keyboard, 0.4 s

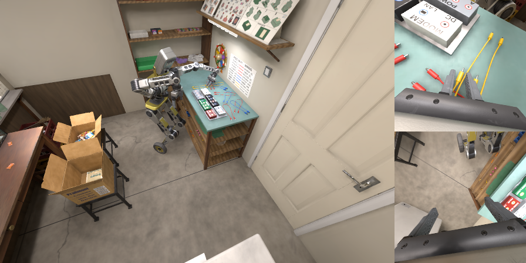R -144 772 1042, 0 100 0, 40 0 92, 110. L 162 1052 1794, -50 74 -44, -66 0 75, 24. Base. Camera 1882, 2 73 68, 100 -2 0

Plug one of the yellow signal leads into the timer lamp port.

L> d5 f6 s5
